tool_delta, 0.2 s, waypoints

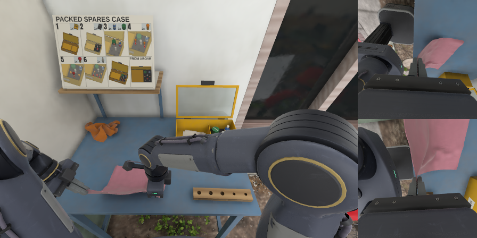R -74 555 235, -5 100 -4, 0 4 100, 2. L -339 552 236, 48 88 -5, 1 5 100, 2. Base. Head 0 41. Camera 696, 0 66 75, 100 0 0

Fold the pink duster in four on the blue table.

R500495499500500500498 L500495500500500500499 B500500500
